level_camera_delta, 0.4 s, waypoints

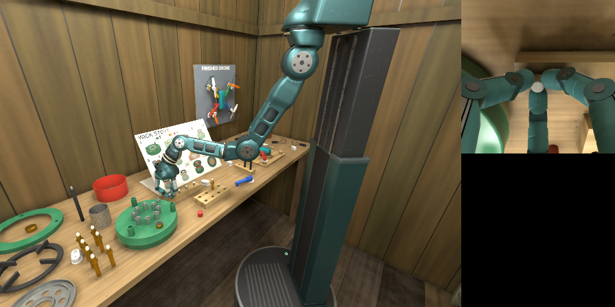R -259 527 757, 0 100 0, 94 0 33, 8, tips 0 -13 152, 10 6 152, -10 6 152. Base. Camera 1352, 0 40 92, 100 -1 0

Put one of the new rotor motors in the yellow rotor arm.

R501477500500500500492t500503499i496498498m504497498 B500500500
